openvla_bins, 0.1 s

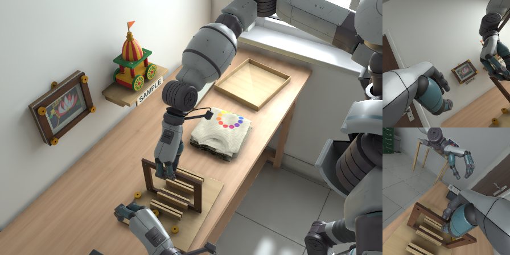R -64 142 1179, 2 71 71, -45 63 -63, 4, tips 21 46 153, 33 70 154, 8 70 155. L -161 249 978, -55 9 83, 47 85 22, 24, tips 21 -35 153, 30 -80 155, 6 -80 155. Base. Camera 1112, -1 -71 -71

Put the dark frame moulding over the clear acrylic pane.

128 126 126 128 128 128 0 128 128 128 128 128 128 128 128 128 128 128 128 128 128 128 52 128 128 128 128 128 128 128 128 128 128 128 128
